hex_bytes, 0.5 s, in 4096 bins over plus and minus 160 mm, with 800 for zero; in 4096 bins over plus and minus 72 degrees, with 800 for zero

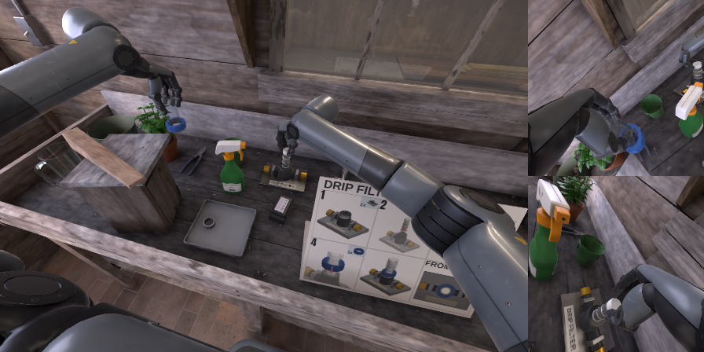R 79 480 573, 1 100 1, -48 -1 88, 19, tips 17 29 123, 25 64 124, 6 65 124, -14 59 121. L -267 305 559, 0 100 1, -34 1 -94, 31, tips 16 -22 123, 26 -69 125, 6 -70 125, -14 -63 121. Base. Head 16 47. Camera 630, 0 73 68, 100 0 0

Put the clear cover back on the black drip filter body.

800800800800800800B3B7F775C81580887880D80086D80E7FC84C800800800800800800800D52800800800800800800800800800800800800800800800800800
